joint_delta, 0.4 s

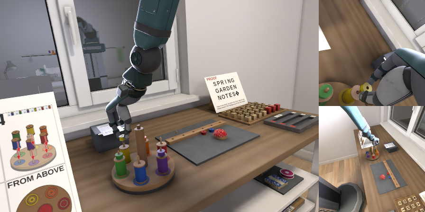R joints -28 78 77 -10 0, 606 310 110, -3 -2 -100, 88 47 -4, 7, tips 15 32 124, 15 62 126, 6 45 65. Torso joints 863. Base. Camera 97 427 323, 87 -42 -26, -45 -89 -9

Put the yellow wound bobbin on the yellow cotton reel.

R500536468495500493t500507498i501493498m500500500 B500500500
